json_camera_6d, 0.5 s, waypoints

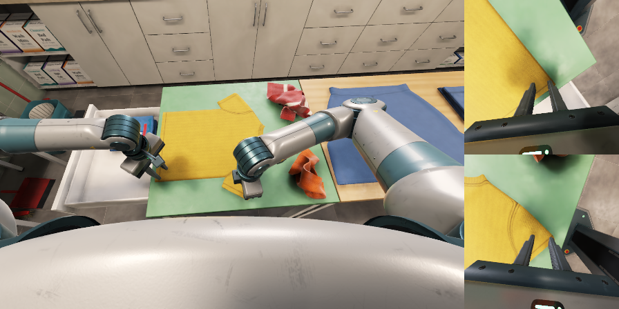R 47 120 633, 0 45 89, 18 88 -44, 38. L -264 64 662, -1 45 90, -44 80 -40, 32. Base. Head 0 63. Camera 1467, 0 -45 -89
{"right": {"position": [0.047, 0.120, 0.633], "rotation": [0.984, -0.163, 0.077, 0.181, 0.879, -0.442], "gripper": 0.038}, "left": {"position": [-0.264, 0.064, 0.662], "rotation": [0.898, 0.397, -0.192, -0.440, 0.803, -0.402], "gripper": 0.032}, "base": [0.000, 0.000, 0.000], "head": [-0.001, 1.101]}

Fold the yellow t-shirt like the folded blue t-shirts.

{"right": {"position": [0.048, 0.127, 0.647], "rotation": [0.984, -0.164, 0.076, 0.181, 0.878, -0.443], "gripper": 0.038}, "left": {"position": [-0.263, 0.071, 0.675], "rotation": [0.898, 0.397, -0.191, -0.440, 0.803, -0.401], "gripper": 0.032}, "base": [0.000, 0.000, 0.000], "head": [-0.001, 1.101]}
